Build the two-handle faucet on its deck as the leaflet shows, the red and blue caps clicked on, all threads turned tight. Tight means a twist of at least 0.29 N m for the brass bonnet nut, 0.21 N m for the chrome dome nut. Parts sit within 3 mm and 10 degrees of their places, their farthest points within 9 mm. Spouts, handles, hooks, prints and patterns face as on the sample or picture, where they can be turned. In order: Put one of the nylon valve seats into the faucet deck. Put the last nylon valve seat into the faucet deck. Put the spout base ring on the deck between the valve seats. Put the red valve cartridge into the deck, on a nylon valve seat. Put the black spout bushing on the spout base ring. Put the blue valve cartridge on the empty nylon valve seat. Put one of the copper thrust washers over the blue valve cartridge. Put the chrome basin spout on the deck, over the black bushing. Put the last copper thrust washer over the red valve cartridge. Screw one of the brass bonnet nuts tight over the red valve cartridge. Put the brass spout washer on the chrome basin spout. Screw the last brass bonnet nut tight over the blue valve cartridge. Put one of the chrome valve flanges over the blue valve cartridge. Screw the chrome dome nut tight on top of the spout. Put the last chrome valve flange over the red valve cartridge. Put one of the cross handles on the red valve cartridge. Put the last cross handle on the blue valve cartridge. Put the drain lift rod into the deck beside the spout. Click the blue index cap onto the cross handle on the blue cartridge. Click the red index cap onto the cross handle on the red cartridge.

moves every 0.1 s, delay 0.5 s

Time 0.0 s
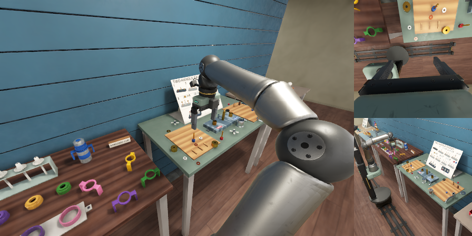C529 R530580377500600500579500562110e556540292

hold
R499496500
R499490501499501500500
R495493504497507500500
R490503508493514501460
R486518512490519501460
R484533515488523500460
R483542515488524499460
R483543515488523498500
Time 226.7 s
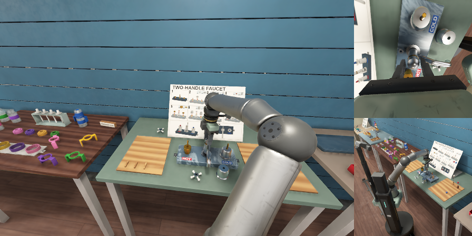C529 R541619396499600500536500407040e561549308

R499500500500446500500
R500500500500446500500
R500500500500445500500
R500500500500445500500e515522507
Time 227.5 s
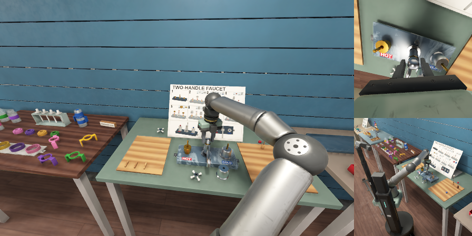C529 R541619396499600499590501544040e576564312

R500500500501445500500e508519508
R500500500500445500500e504509504
R500501500500446500500e500501501
R499500500501446500500e499498499
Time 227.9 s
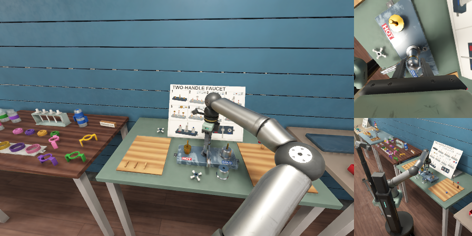C529 R541619396499600499529501596040e581573315

R500500501500446501500e501502500
R500499500500445500500e500500500
R500500500501445500500
R500500500501449500500
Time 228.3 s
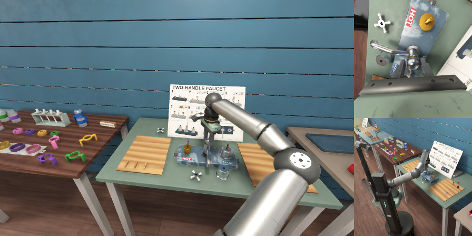C529 R541620396500600499449500586040e583577317

R501501500500469501500
R500500500500490500500
hold
R500500500500500500460
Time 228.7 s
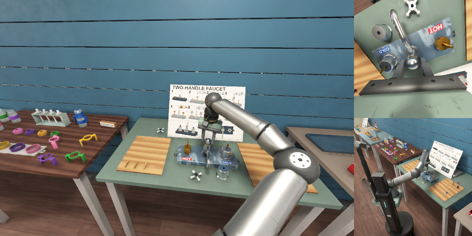C529 R541619396500600500402500521040e583578317

hold
hold
hold
R499500500499504500500
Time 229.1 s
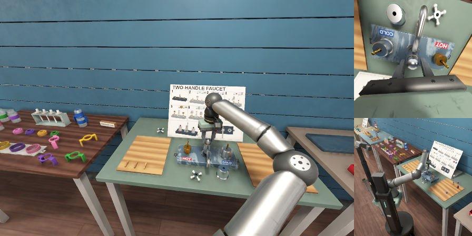C529 R541619396500600500401500483040e584580318

R499500500499523500500
R499500500500543500500
R499500500500553500500
R499500500499554500500
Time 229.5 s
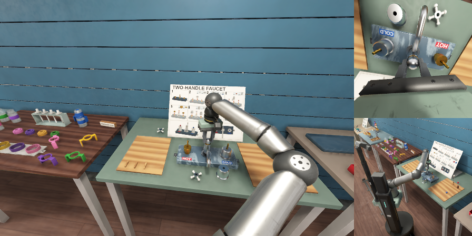C529 R542619396500600500402500483030e584580318

R499500500499554500500e492483494
R499500500499555500500
R499500500499555500500
R499500500499554500500
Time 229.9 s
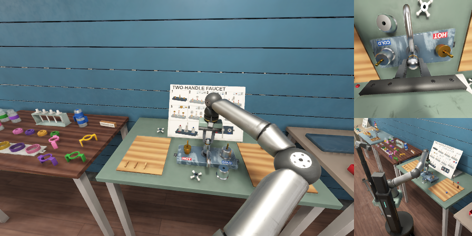C529 R542619396500600500404500526030e583577317

R498500500499554500500
R498500500499554500500
R498500500499554500500
R498500501499555500500
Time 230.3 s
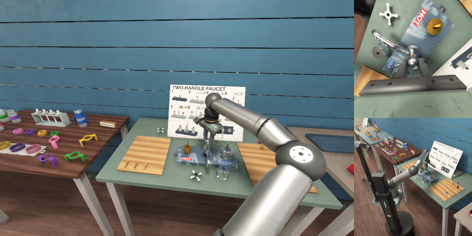C529 R542620396499600500464500593030e578567313

R498500501498555500500
R498500501498555500500
R498500501499554500500
R499500501500554500500
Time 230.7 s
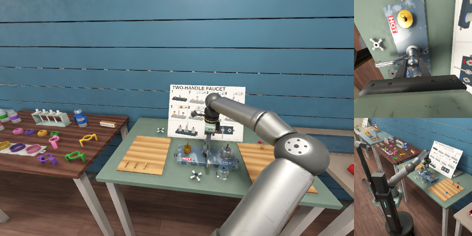C529 R542620396499600501543500590030e571558310

R499500501500554500500
R499500501500554500500
R499500501500554500500
R499500501499555500500
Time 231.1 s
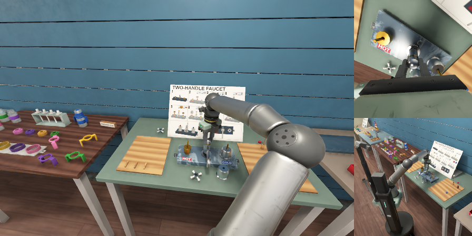C529 R542620395500600499592500539030e565552309

R499500501499555500500
R499500501499555500500
R499500501499554500500e490496501
R500500501499554500500e497500501
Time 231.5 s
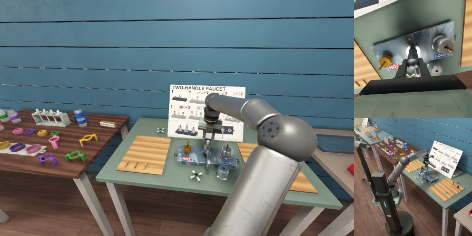C529 R542620395499600500586500450030e555545308

R500500501499554500500e500501501
R500500501499554500500e500501502
R500500500499554500500
R500500500499551500500e498500502
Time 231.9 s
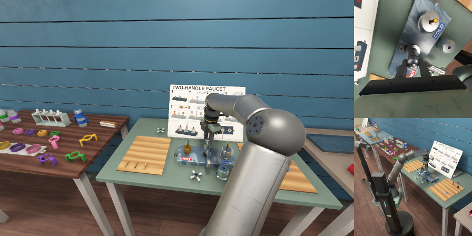C529 R542620396499600500522500402030e549542307

R499500500499532500500
hold
hold
R499500500499500500500
